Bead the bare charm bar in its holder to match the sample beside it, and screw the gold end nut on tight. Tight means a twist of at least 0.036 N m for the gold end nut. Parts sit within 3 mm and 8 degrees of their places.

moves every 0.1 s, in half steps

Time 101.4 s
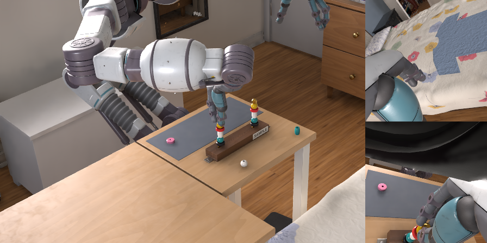C531 R512734635499600499482500598004t522546653i534569655m508572655e420685642 L583699720500600500412500547119t522514652i530370654m506370654e589675840

R495500497501608498500
R495500497501612498500
R496500500502614496500
R496500503502612496500e379510522
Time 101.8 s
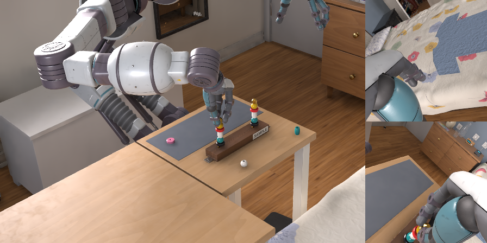C531 R512734635499600499556501583004t522546653i534569655m508572655e399688644 L583699720500600500412500547119t522514652i530370654m506370654e589675840

R496500503502608496500
R496500503502602496500
R498500504500596496500
R499500502499588497500
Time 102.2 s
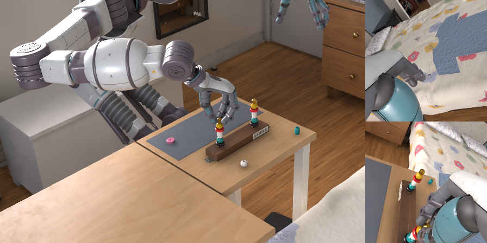C531 R511734635499600500596501528004t522546653i534569655m508572655e380690649 L583699720500600500412500547119t522514652i530370654m506370654e589675840

R499500502499584497500
R499500502499582497500
R500500504499582497500
R501500503498582499500
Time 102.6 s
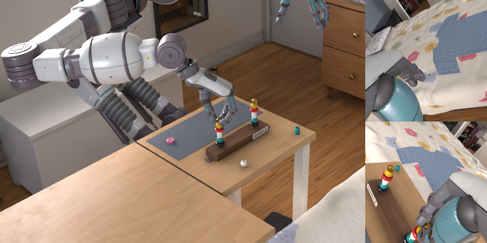C531 R511734636500600501596500471004t522546653i534569655m508572655e373691652 L583699720500600500412500547119t522514652i530370654m506370654e589675840

R501500503500582500500
R504502502500584500500
R504502502498588499500
R504500502497594501500e565484475 Le502500501
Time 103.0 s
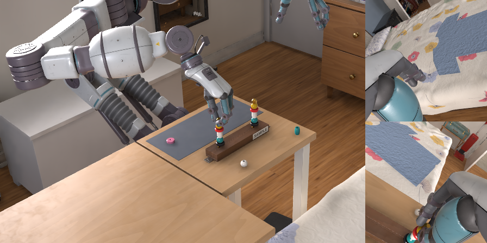C531 R512734636501600501563500423004t522546653i534569655m508572655e377690650 L583699720500600500412500547119t522514652i530370654m506370654e589675840

R504500502499602502500
R504500500498608504500e610472468 Le502500501
R504502502498610504500
R504498500498608504500
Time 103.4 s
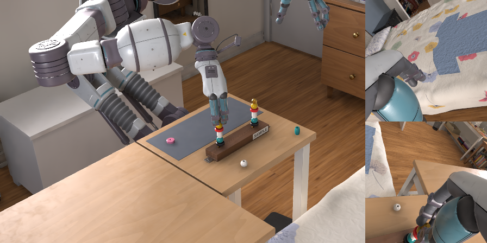C531 R512734636502600501495501400004t522546653i534569655m508572655e395686644 L583699720500600500412500547119t522514652i530370654m506370654e589675840

R504500500498588504500
R503498499497562505500e576484490
R500500500500536504500
hold
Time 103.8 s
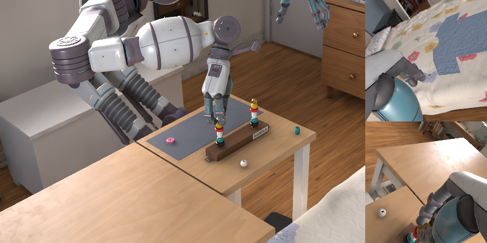C531 R513734636501600501457501410004t522546653i534569655m508572655e410683642 L583699720500600500412500547119t522514652i530370654m506370654e589675840

R500500500499504502500
hold
hold
hold
Rt500505498i499498499m500497498
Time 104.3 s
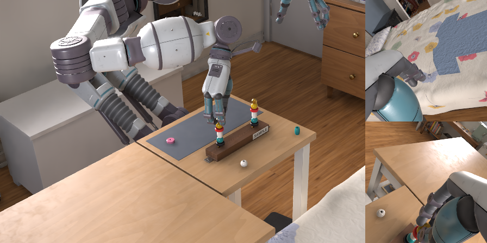C531 R513734636501600500456500410004t522546653i534569655m508572655e411683642 L583699720500600500412500547119t522514652i530370654m506370654e589675840

R500500500500496500500t500501500i500499500m500499500
R497500501500484500500t500499500i500501500m500501500
R497500501500468500500
R496500500500442500500t500499500i500501500m500501500
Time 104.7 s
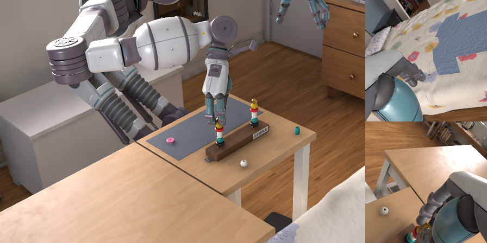C531 R512734636500600500471500404007t522544653i534570655m508574655e408684642 L583699720500600500412500547119t522514652i530370654m506370654e589675840

R496500500500416500500i500501500m500501500e407512513
R496500500501396498500t500496500i500505500m500505500
R496500500501390498500t500493499i500511500m500508499
R495500497499392497500i500508500m500505500
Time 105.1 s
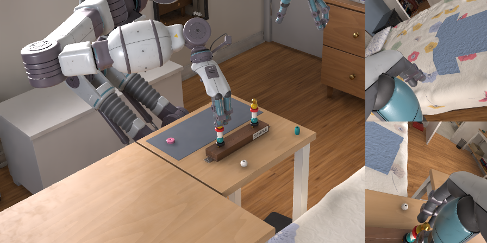C531 R512734636499600500539501408019t522539653i534578655m508580654e389687646 L583699720500600500412500547119t522514652i530370654m506370654e589674840

R496500498500398496500t500497500i500503500m501501500
R496500498502404496500m501498500
R497500496502410496500
R498500495502416496500
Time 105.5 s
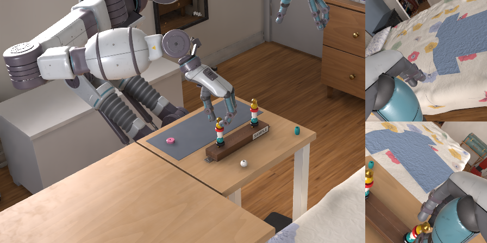C531 R511734636499600499587501451021t522538653i534578655m509579655e375690651 L583699720500600500412500547119t522514652i530370654m506370654e589674840

R500500496502418496500m500499500
R499500497502420496500
R501500498503418499500
R502498496503418499500
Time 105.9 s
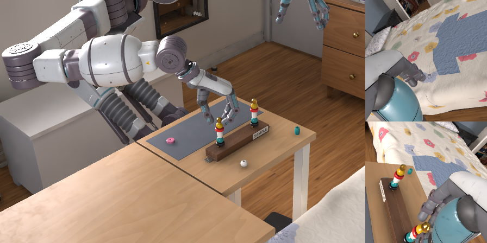C531 R511734636500600499600500506020t522538653i534578655m509578655e373691651 L583699720500600500412500547119t522514652i530370654m506370654e589674840

R502500496503416499500
R502500496502412501500
R503500499502406501500
R505500498500398500500e593476471 Le502500501
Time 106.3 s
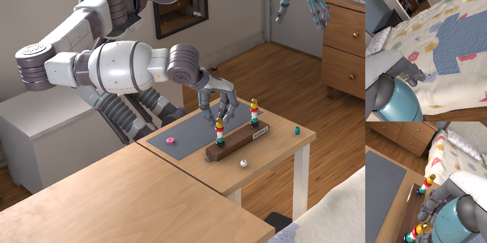C531 R511734635501600500578499563020t522538653i534578655m509578655e384690647 L583699720500600500412500547119t522514652i530370654m506370654e589674840

R504500497500392500500
R504496497499386502500
R504500500500384504500e626480478
R506500501500388504500
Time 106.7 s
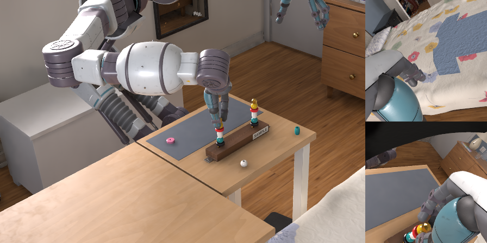C531 R512735634502600500512500599020t522538653i534578655m509578655e405686643 L583699720500600500412500547119t522514652i530370654m506370654e589675840

R506498501498390504500
R505496503498404504500t500503500i500496500m500497500e588488497
R503498504498430504500t500505500i500494500m500495500
R499498502500456504500t500505500i499494500m500495500
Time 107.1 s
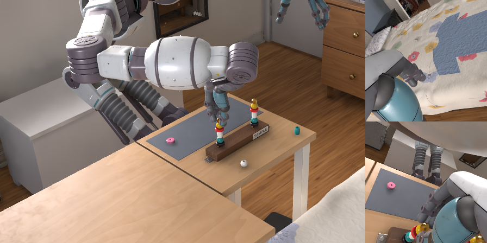C531 R513734635502600500455500589013t522541653i534574655m509574655e422684642 L583699720500600500412500547119t522514652i530370654m506370654e589675840

Rt500505500i499493500m500495500
R501502498499494502500t500505500i500494500m500495500
Rt500501500i500497500m500499500
R500500500500506500500t500504499i500498499m500499499
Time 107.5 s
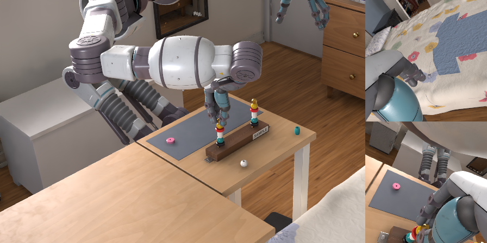C531 R512734635500600500450500587008t522543654i534570656m509572655e424684642 L583699720500600500412500547119t522514652i530370654m506370654e590675840

R500500500500518500500t500508497i499497498m499497498
R498500499500540500500t501510497i499496498m499496498e471498500
R498500499500568500500t501509497
R496500500500592500500t501509497i499495498m500494498
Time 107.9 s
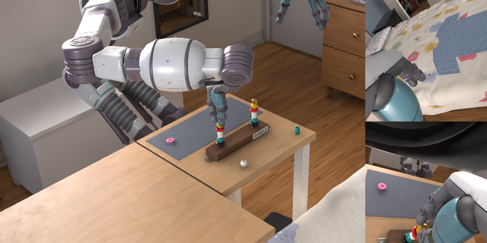C531 R513734635500600500482500598005t522545653i534569655m509572654e419684642 L583699720500600500412500547119t522514652i530370654m506370654e589675840

R494500499501606498500e400512506
R494500499501612498500
R496500500502614496500
R496500503502612496500
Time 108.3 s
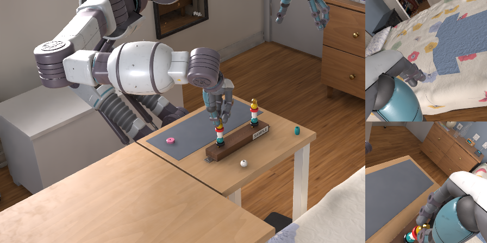C531 R512734635499600499556501583005t522545653i534569654m509571654e399687644 L583699720500600500412500547119t522514652i530370654m506370654e589675840

R496500503502608496500
R496500503502604496500
R496500503502596496500
R498500504500588496500
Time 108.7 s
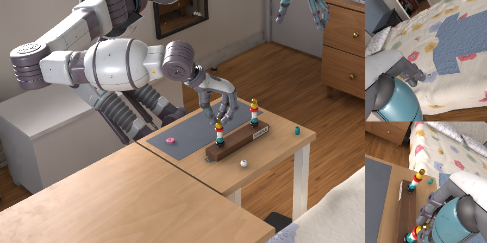C531 R511734635499600501596501528005t522545653i534569654m509571654e380690649 L583699720500600500412500547119t522514652i530370654m506370654e589675840

R499500502499584497500
R501500503499582497500
R501500503501582498500
R501500503498582499500
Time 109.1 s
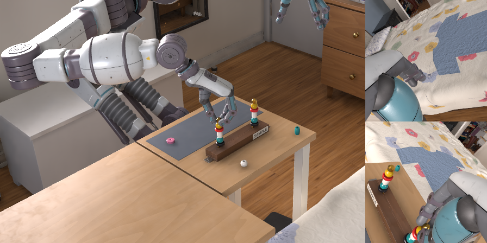C531 R511734636500600501596500471005t522545653i534569654m509571654e373691652 L583699720500600500412500547119t522514652i530370654m506370654e589675840

R501500503498582499500
R503500504498584499500
R504500502500588500500
R504500502499594502500
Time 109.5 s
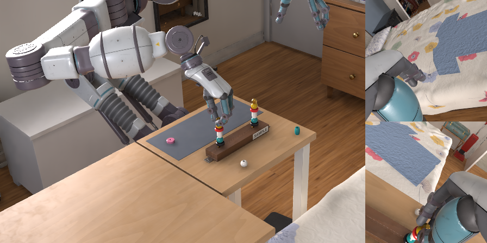C531 R511734636501600502563501423005t522545653i534569654m509571654e377691650 L583699720500600500412500547119t522514652i530370654m506370654e589675840

R504500502499602502500
R504500502498608504500
R504500502498610504500e620456471 Le502500501
R504500500498608504500
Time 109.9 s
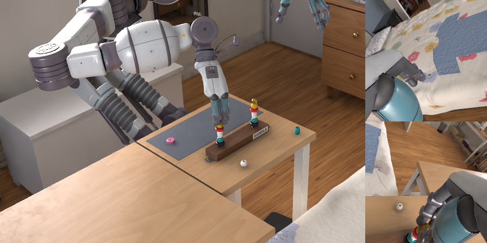C531 R512735636502600502502502400005t522545653i534569654m509571654e395689644 L583699720500600500412500547119t522514652i530370654m506370654e589675840

R501498498498600504500
R504498500497574505500
R503500499498536504500e545490493
hold
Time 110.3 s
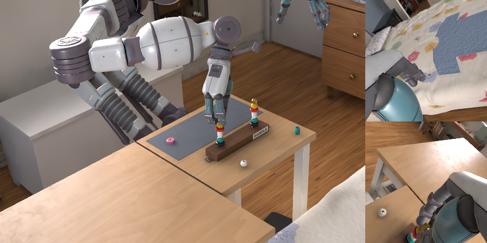C531 R513734636501600500457501410005t522545653i534569654m509571654e410683642 L583699720500600500412500547119t522514652i530370654m506370654e589675840

R497498501499504502500
hold
hold
hold
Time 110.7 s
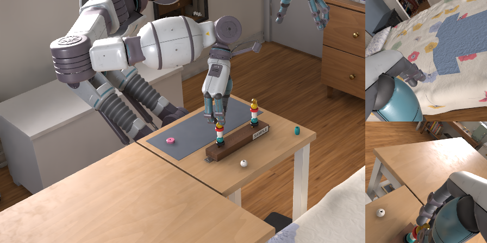C531 R512734636500600500457500410005t522545653i534569654m509571655e411683642 L583699720500600500412500547119t522514652i530370654m506370654e589675840

hold
Rt501508498i499496499m500496498
R500500500500496500500t500503499i499498499m500498499
R500500500500486500500t500499500i500500499m500501500
R498500499500470500500i500501500
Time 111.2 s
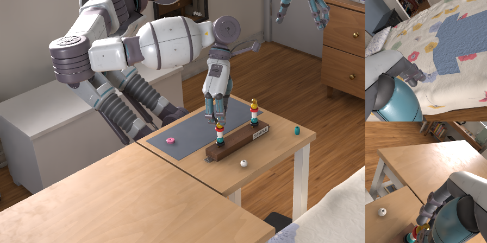C531 R513734636500600500462500407007t522543653i534570654m509571655e410683642 L583699720500600500412500547119t522514652i530370654m506370654e589675840

R496500500500440500500m500501500
R496500500501414498500t500499500i500501500m500501500
R494500499501396498500t500498500i500502500m500503500
R494500499501390498500t500494500i500507500m500507500
